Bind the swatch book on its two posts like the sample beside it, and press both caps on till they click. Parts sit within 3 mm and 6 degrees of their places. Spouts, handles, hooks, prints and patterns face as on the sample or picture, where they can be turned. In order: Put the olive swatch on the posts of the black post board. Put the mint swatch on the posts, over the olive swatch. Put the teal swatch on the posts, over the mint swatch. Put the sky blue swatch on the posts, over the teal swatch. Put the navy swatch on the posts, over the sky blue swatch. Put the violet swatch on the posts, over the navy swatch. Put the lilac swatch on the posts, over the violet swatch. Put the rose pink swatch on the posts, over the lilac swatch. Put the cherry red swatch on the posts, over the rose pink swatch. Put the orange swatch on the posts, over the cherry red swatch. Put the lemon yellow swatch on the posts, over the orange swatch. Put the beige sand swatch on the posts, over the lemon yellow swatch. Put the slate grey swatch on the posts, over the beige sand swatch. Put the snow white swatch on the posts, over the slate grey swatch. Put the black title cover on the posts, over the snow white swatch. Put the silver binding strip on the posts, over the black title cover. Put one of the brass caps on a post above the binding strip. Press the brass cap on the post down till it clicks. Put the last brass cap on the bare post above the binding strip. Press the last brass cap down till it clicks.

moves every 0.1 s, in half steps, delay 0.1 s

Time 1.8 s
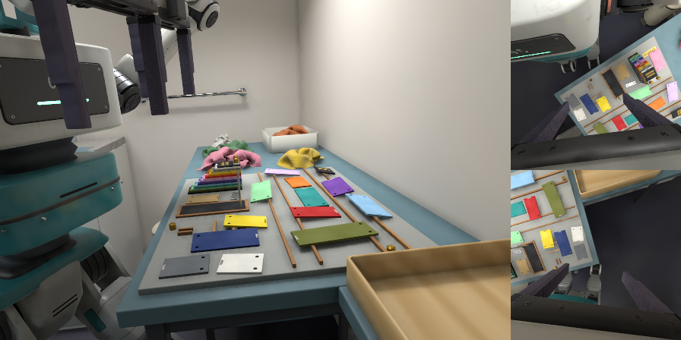C515 R459507346500600500467500405128e414453286 L458501407500600500532500595128e466447480

L546532487500492500460
L571548481500488500500
L588560477500486500500e530526483
L596564476498484499460e527526479
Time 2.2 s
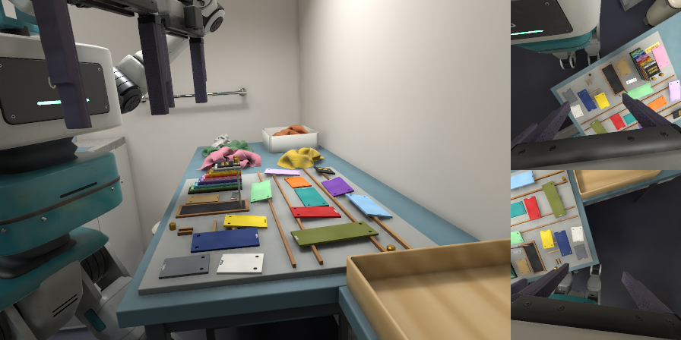C515 R459507346500600500467500405128e415453286 L468508404499600500527500596114e470450478

L597564474499484497476e530528474
L599566475499484497500e531530470
L599566475499484497500e530530467
L599566475499484497500e529532462
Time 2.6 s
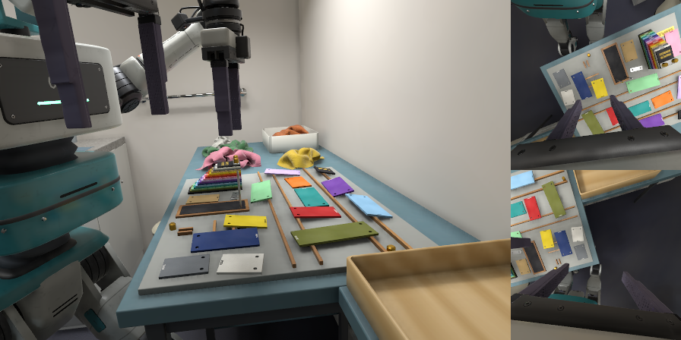C515 R459507346500600500467500405128e414453286 L489522399499600500515500599068e477457472

L598566472499484497500e529536457
L598566472499482497500e528538452
L600564473499482497500e526540448
L600564473499484497500e523544441
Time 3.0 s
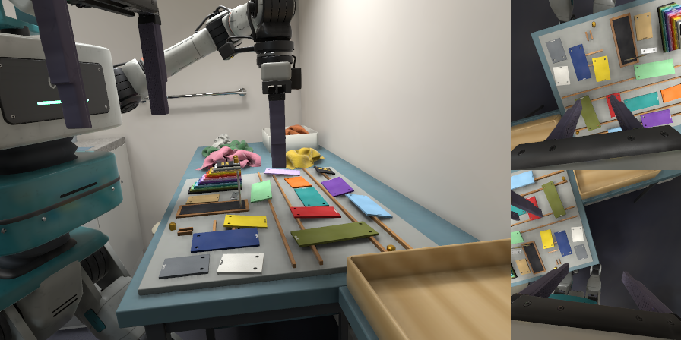C515 R459507346500600500467500405128e415453286 L511537393499600501502499600068e484465462

L599566475499484497500e520548435
L598564472498484499500
L593562473498484496500
L575550479498488496500
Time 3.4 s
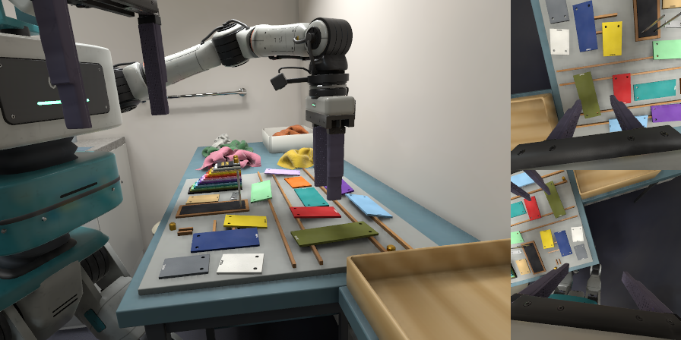C515 R459507346500600500467500405128e415453286 L533552388498600501490499599068e489477447

L556534483499492497500
L531518489
L510504495499498497500
hold
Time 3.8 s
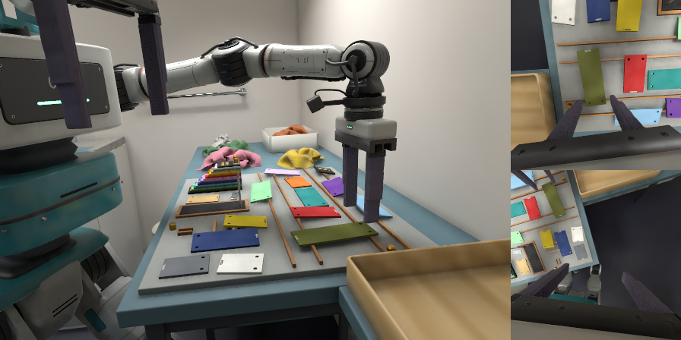C515 R459507345500600500467500405128e415453286 L545560384499600500483499599068e489487433

hold
L501500498
hold
hold
L498522499
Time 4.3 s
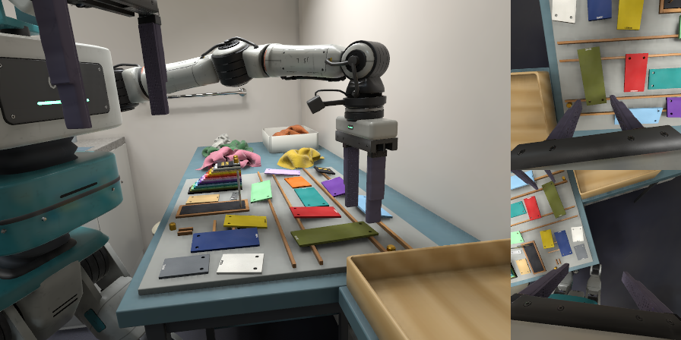C515 R459507346500600500467500405128e415453286 L545560384500600500482500598068e489486434

L497544498
L498540499
L500524500
L500512500
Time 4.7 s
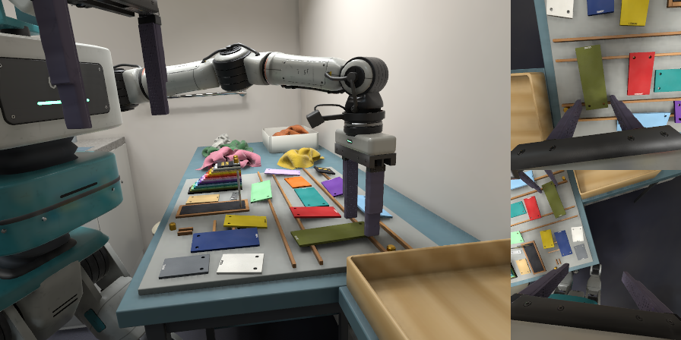C515 R459507346500600500467500405128e415453286 L545567384500600500482500598068e489490434

L500508500
hold
hold
L500500500500500500478
hold
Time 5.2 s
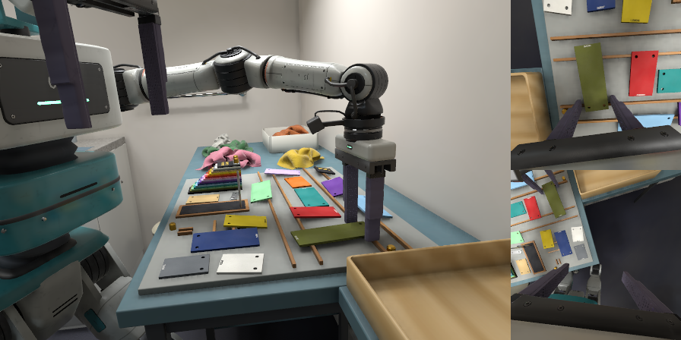C515 R459507346500600500467500405128e415453286 L545569384500600500482500598068e489491433

hold
hold
hold
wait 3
L492476505
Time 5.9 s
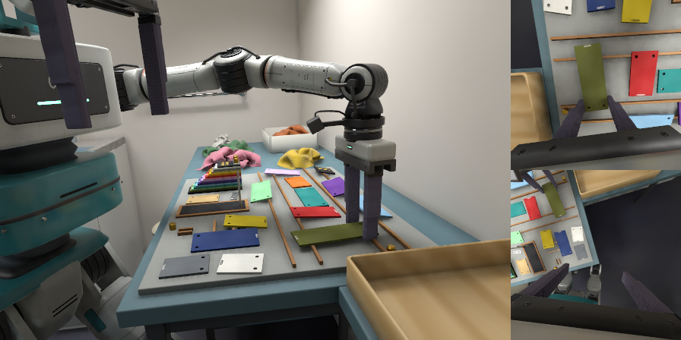C515 R459507346500600500467500405128e415453286 L545569384500600500482500598055e489491434

L483452513500502500500
L462450530
L441462545499502502500
L427466556499504502500e492444599
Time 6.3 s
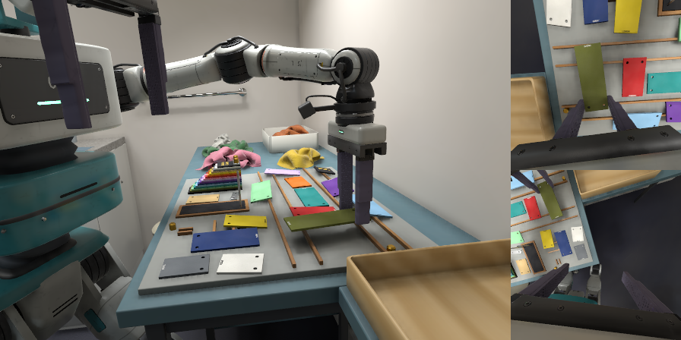C515 R459507345500600500467500405128e415453286 L540561387501600500483500599055e490483443

L417468564501504503500e483448598
L410468568501504503500
L408468570501504503500
L408468570
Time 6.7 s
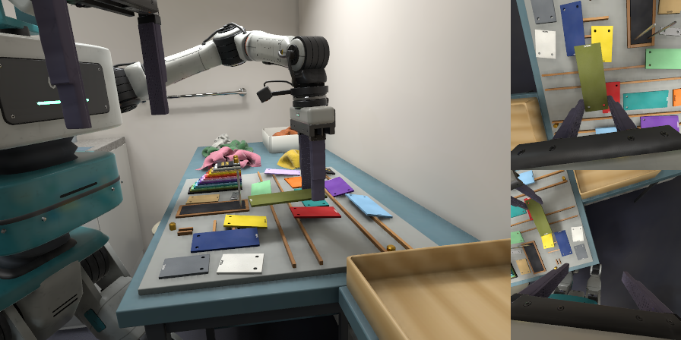C515 R459507345500600500467500405128e415453286 L522554401501600499486501599055e486473466

L410468571502504504500
L411468569e456488584
L412468568501504503500e451492581
L423480558
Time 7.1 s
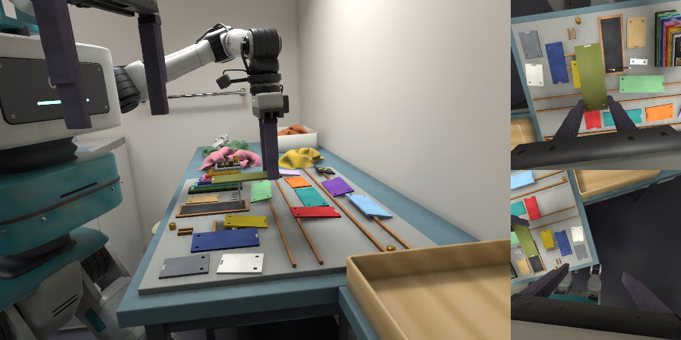C515 R459507346500600500467500405128e415453286 L502546416501600499489501599055e477469487

L447504540502502501500
L472514522
hold
hold
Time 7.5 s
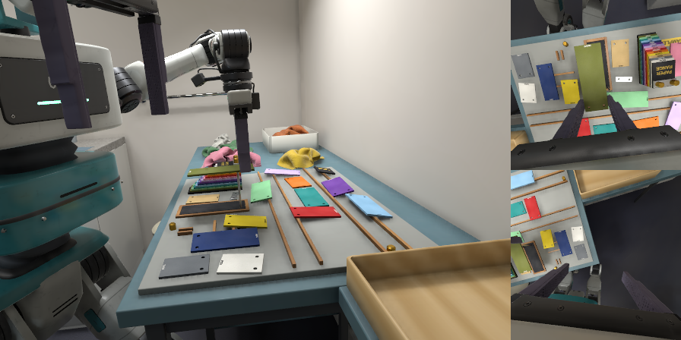C515 R459507346500600500467500405128e415453286 L490546425501600499491501600055e470471498

L500500500
hold
hold
L489502507
L476504516
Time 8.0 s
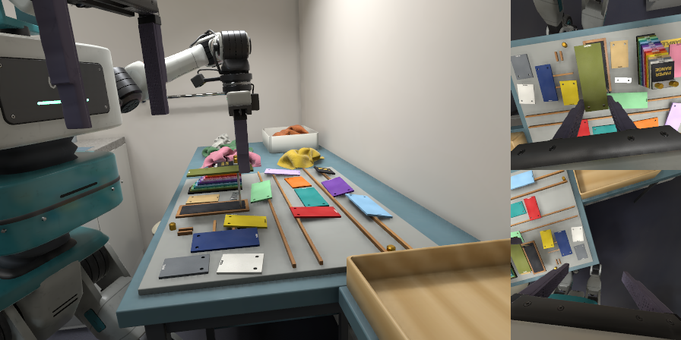C515 R459507346500600500467500405128e415453286 L490546425500600500491500600055e470471498

L471506520501500503500
L475506517
L485506509
L495508504
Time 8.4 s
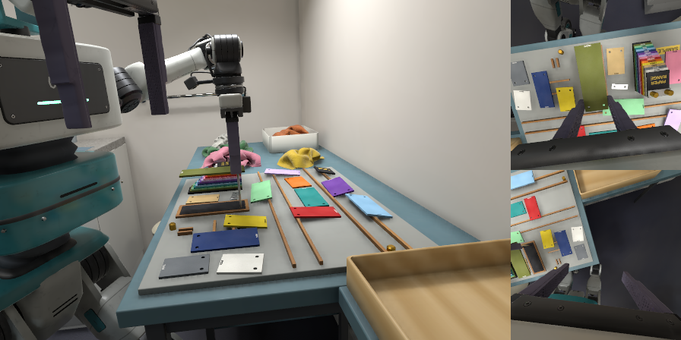C515 R459507346500600500467500405128e415453286 L484547429499600500491500600055e468473502

L499514502
L500522500
L500536500e504504498
L500548500
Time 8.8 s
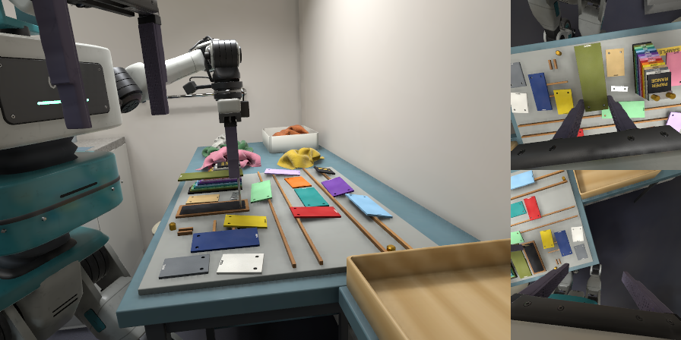C515 R459507346500600500467500405128e415453286 L483550429499600500491500600055e468474502

L501552498
L500554500
L500554500
L500550500
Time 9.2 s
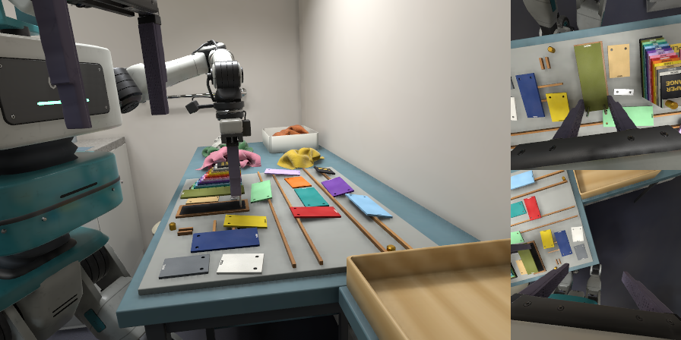C515 R459507346500600500467500405128e414453286 L483562429499600500491500600055e470477501

L500532500e506522502
L500514500498500499513e502518501
Le499506502
hold
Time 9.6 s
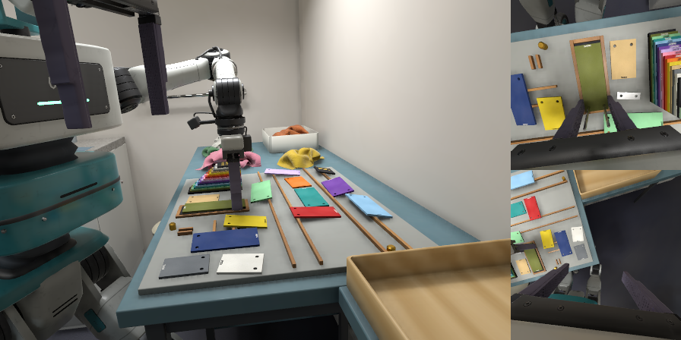C515 R459507346500600500467500405128e415453286 L483569429499600500491500600055e472481501

hold
hold
hold
L500476500
L500450500
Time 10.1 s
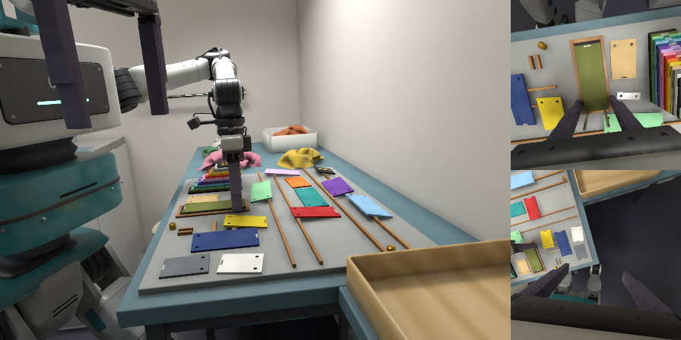C515 R459507346500600500467500405128e415453286 L483569429500600500491500600068e472481501

L500424500500500500497
L500406500500498500497
L505414503501486498500
L511436509501472498500
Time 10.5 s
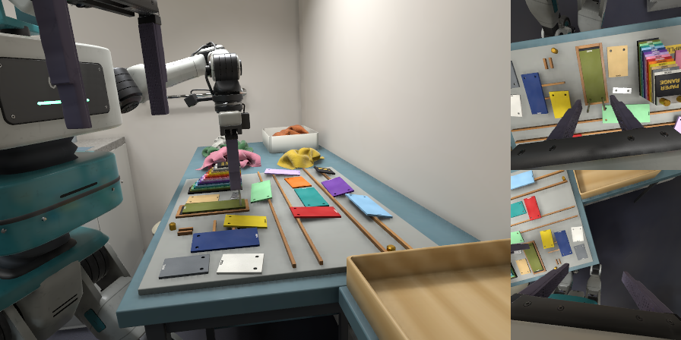C515 R459507346500600500467500405128e415453286 L484553429500600499490501600068e468477503

L520474517500450496500
L526510523498430492500e485504516
L529526525498422489500e485506516
L531526526496422488500
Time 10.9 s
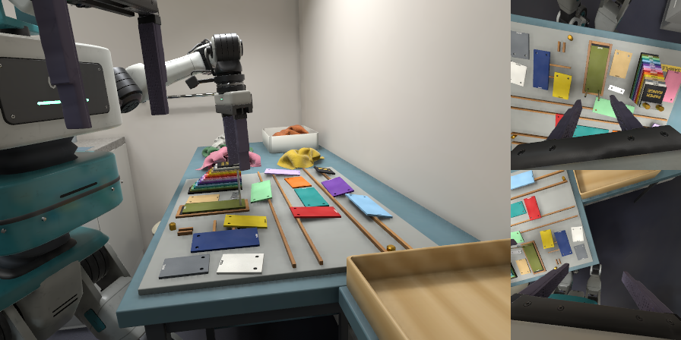C515 R459507346500600500467500405128e415453286 L488547433504600500455502589068e465476506

L531526526495422490500
L530526528492422490500
L531526526490422489500
L527526524490426489500
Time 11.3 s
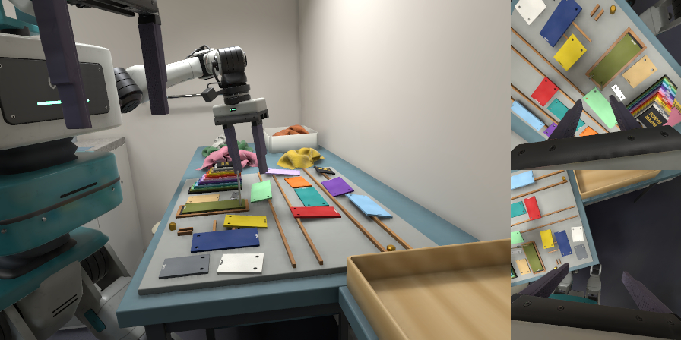C515 R459507346500600500467500405128e414453286 L494552439512599500412510547065e462480510

L522532518494442491500
L513536513494462494500
L506524506497482498500
L502508501
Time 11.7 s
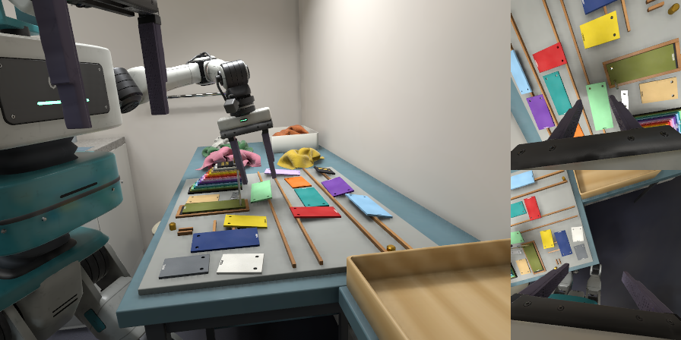C515 R459507346500600500467500405128e414453286 L499559443517599501402517507065e460485512

hold
hold
hold
L498522499
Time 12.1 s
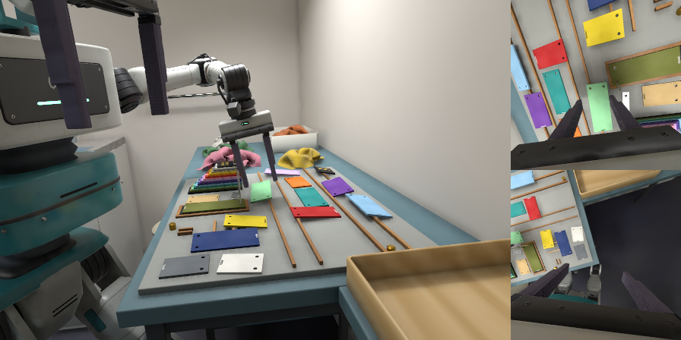C515 R459507346500600500467500405128e415453286 L499561443518598501402518502065e460485512

L498542499
L500538500
L501524498
L500514500
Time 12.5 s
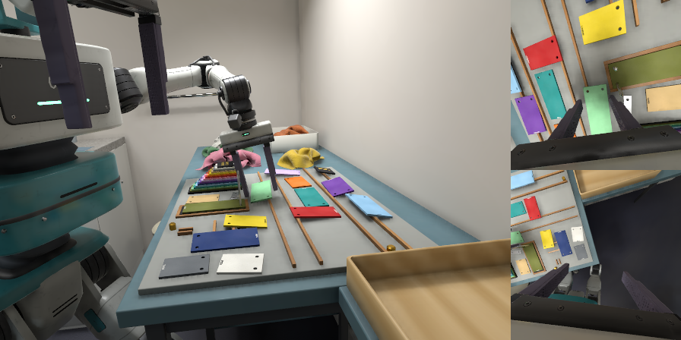C515 R459507346500600500467500405128e415453286 L499568443517598501402517502065e462486512

L500508500e500508500
Le500508500
hold
L500504500500500500482
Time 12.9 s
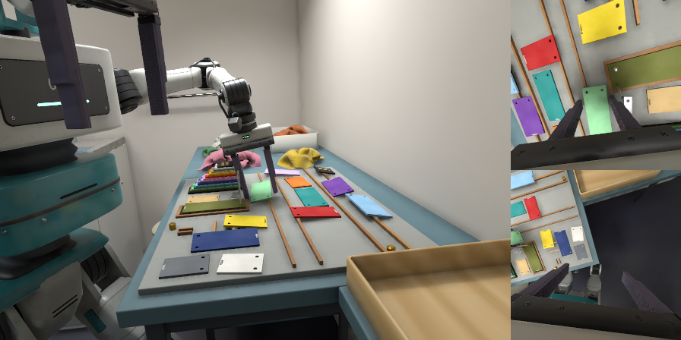C515 R459507346500600500467500405128e414454287 L499569443517598501402517502065e462488511

hold
hold
hold
hold
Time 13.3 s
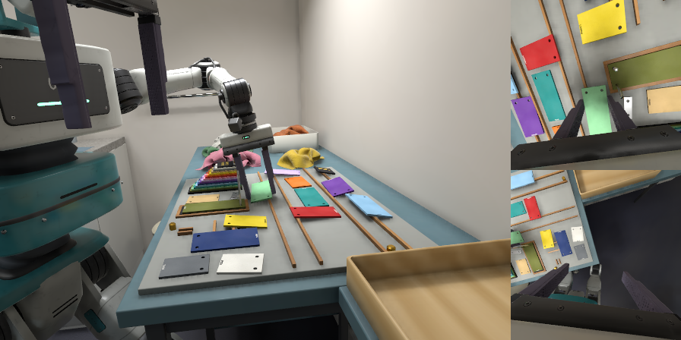C515 R459507346500600500467500405128e414454287 L499569443517599501401517502055e462488511

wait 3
L500476500
L500448500
L500418500
L498400499500496500500
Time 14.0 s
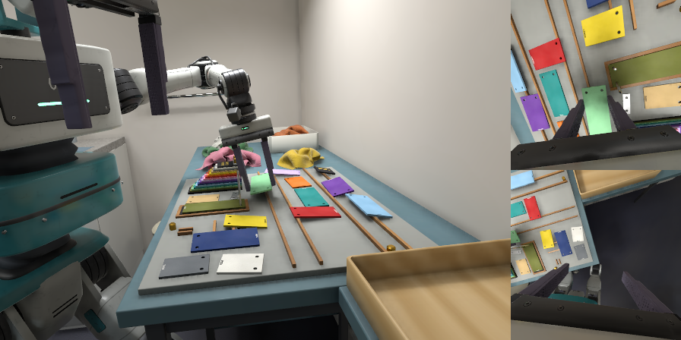C515 R459507346500600500467500405128e414454287 L499561443517598501402517502055e461487512

L492406497497484501500
L484426492495470504500
L473462487491446506500
L464494482490428508500e508482491
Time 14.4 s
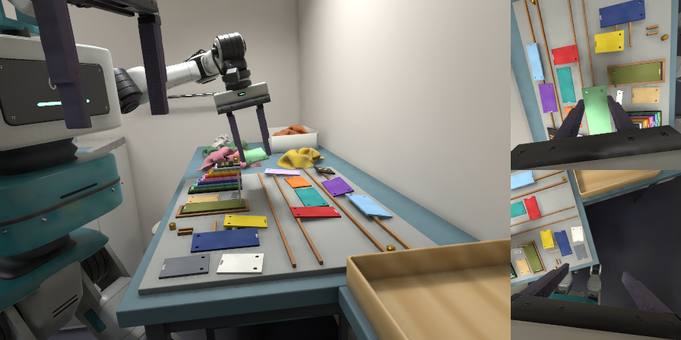C515 R459507346500600500467500405128e414454287 L497544442517599501402517489055e460482512

L459506479490420508500e509482489
L459508479490418508500e508488491
L458508480490418508500e507494493
L458506480492416509500e508490491
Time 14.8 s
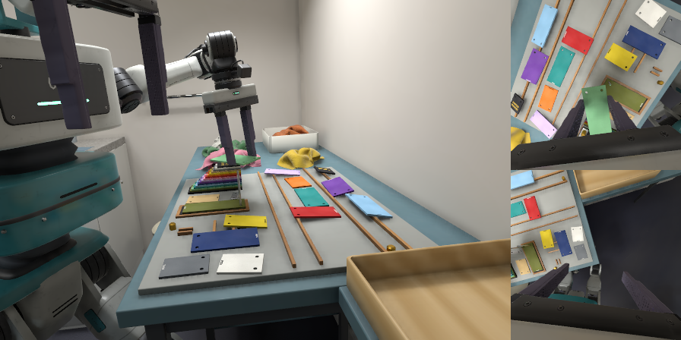C515 R459508345500600500467500405128e415454286 L487544437509600501430507429055e462479510

L459506479495416508500e511488490
L461506480495418508500e507486488
L462506481495424508500
L469506485498436506500
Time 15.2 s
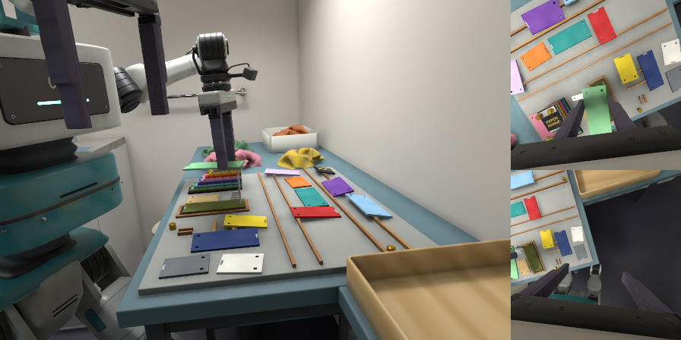C515 R459507345500600500467500405128e415453286 L478545433503600500485501401055e464476507

L482504491500462504500
hold
hold
L500500500500500500500
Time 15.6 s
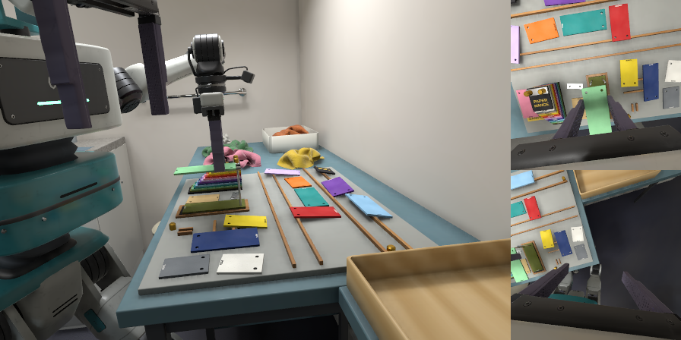C515 R459507346500600500467500405128e415453286 L475546431500600500509500400055e465475506

hold
hold
L514504492
L527508484498502499500
L522508488
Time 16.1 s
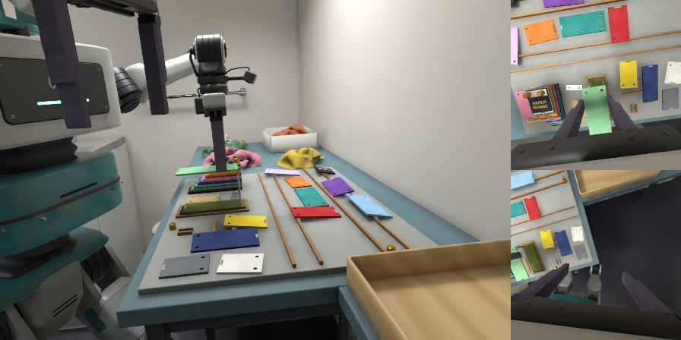C515 R459507346500600500467500405128e415453286 L477546430500600500509500400055e466475505

L508508495
L500512500
L500520500
L500534500
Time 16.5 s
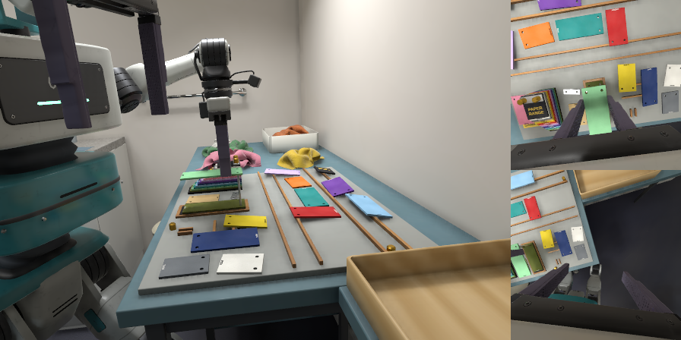C515 R459507346500600500467500405128e415453286 L479549429501600499508499400055e467475504

L500546500
L500550500
L500552500e508510495
L500552500
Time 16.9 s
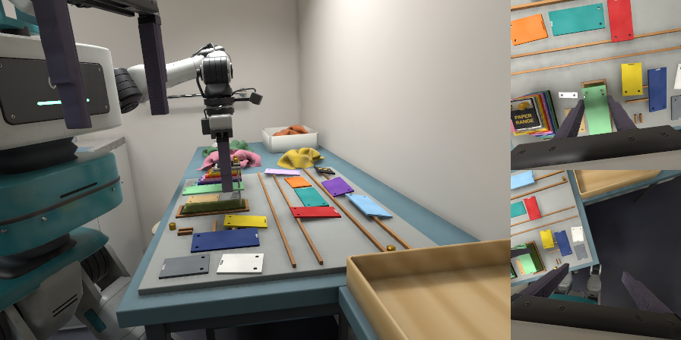C515 R459507346500600500467500405128e415453286 L479559429500600499508499400055e469479503

L500546500
L500530500
L500512500500500500513
hold
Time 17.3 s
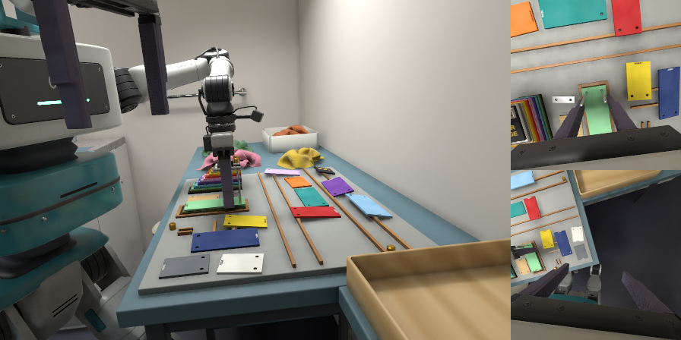C515 R459507346500600500467500405128e415453286 L479568429501600499508499400055e471481502

L500500500
hold
hold
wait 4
L500476500500500500493
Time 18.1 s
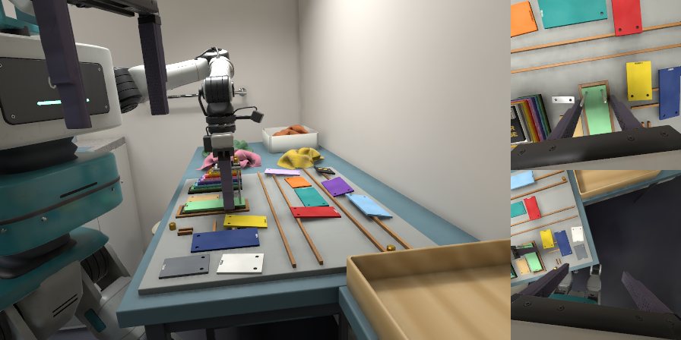C515 R459507346500600500467500405128e415453286 L479568429501600499508499400068e471481502

L500446500
L500418500
L503402499500502500500e482466505
L517410499500514500500e489466495
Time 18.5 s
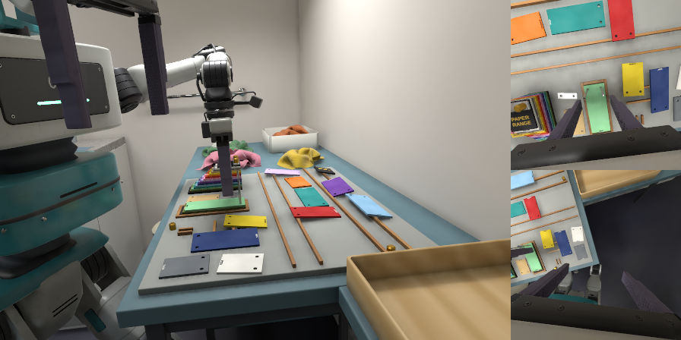C515 R459507346500600500467500405128e415453286 L479557429501600499508499400068e468478503

L536436495502532501500
L564482493502556501500
L586524491503574499500
L596542490501582498500
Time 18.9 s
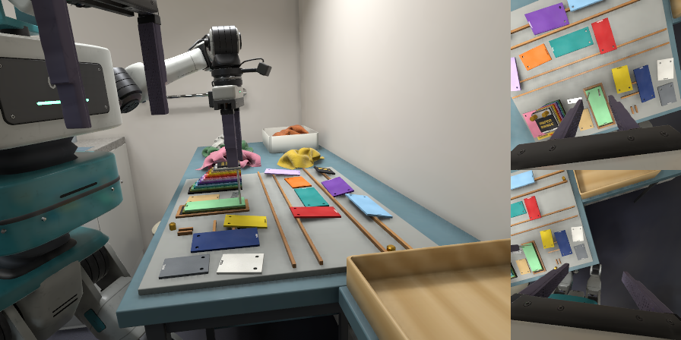C515 R459507346500600500467500405128e415453286 L487543428501600499483499401061e469474501

L599542489500584500500e532512464
L599542489500584500500
L597542488501584498500
L597542488499582497500
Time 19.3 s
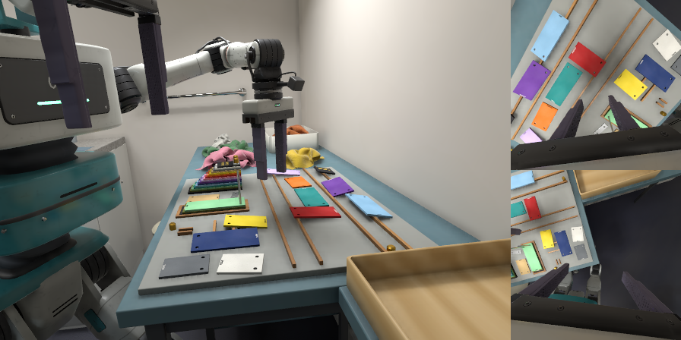C515 R459507346500600500467500405128e415453286 L509552426499600500428499431061e476477493

L594540491499578497500
L575534493499564497500
L554524494499546497500
L528512497499524497500
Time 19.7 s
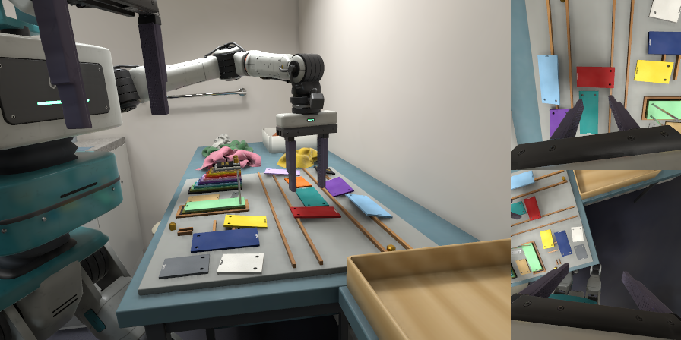C515 R459507346500600500467500405128e415453286 L528560424499600500402499481061e483483483

L508504498
hold
L502500501
hold
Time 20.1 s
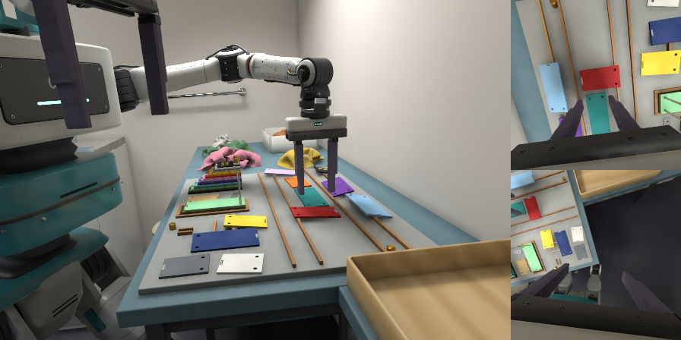C515 R459507346500600500467500405128e415453286 L531562423500600500400500492061e484484481

hold
hold
L500522500e502502497
L500544500
L500540500
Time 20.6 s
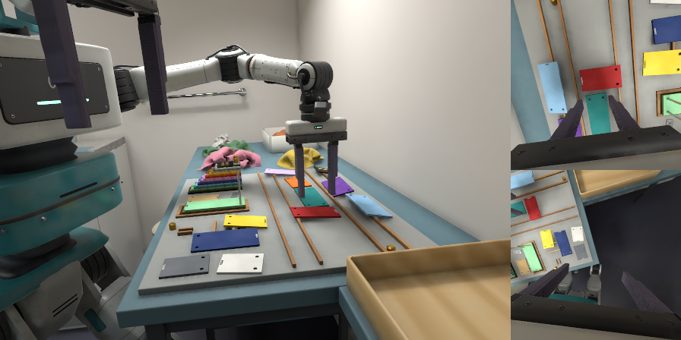C515 R459507346500600500467500405128e415453286 L532565423500600500400500492061e484484481

L500524500
L498512499
L500508500
L500504500
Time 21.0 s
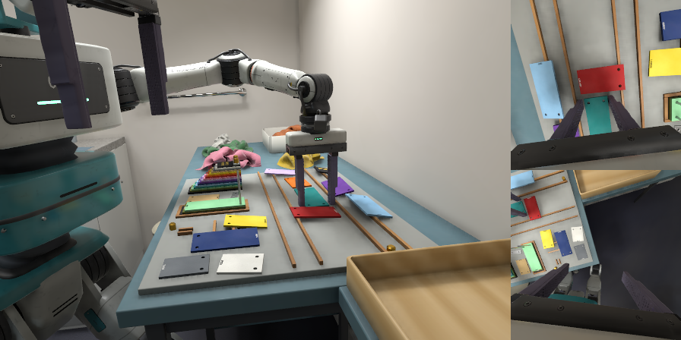C515 R459507346500600500467500405128e415453286 L531570423500600500400500492061e485486480

hold
L500500500500500500486
hold
hold
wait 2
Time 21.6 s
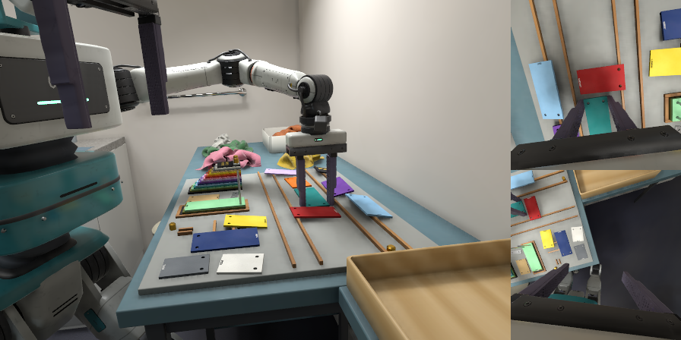C515 R459507346500600500467500405128e415453286 L532571423500600500400500492055e485487480

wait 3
L497476501500498500500
L493446500500494500500
L475422503500478500500
L454412506500458500500
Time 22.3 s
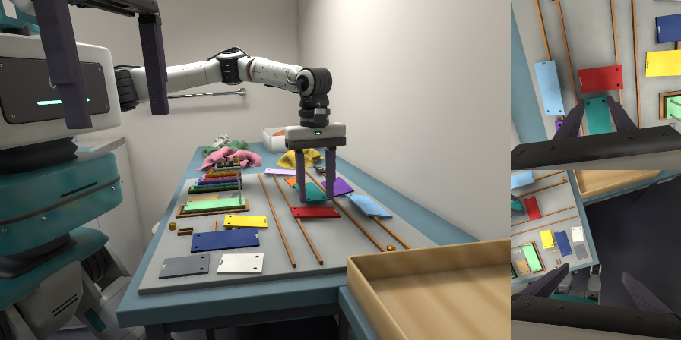C515 R459507346500600500467500405128e415453286 L531565423500600500401500489055e484484481

L434424508502438501500e472460537
L416446509501424503500e469464537
L411464510501418503500
L410474512501416503500
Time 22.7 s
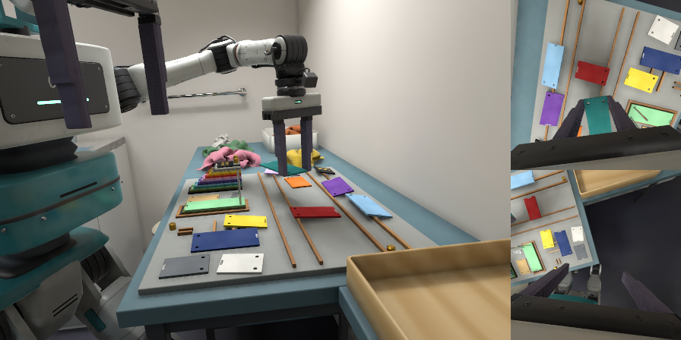C515 R459507346500600500467500405128e415453286 L517549425501600500415501447055e478476490

L408478511499416502500
L408478511499416502500
L410480512501416503500
L415488510501422503500e475490524
